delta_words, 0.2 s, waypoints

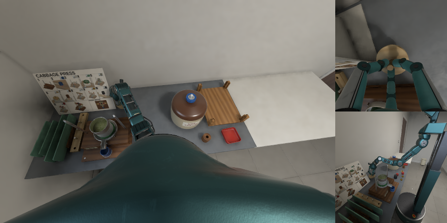R -341 676 475, -17 98 12, 78 21 -59, 11, tips 0 -15 152, 11 6 152, -13 7 152. Base. Camera 749, 0 87 50, 100 0 0

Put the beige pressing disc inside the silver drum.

R left 2 up 29 near 4 cw 1 close 11t500508496i493496496m511494494 B500500500
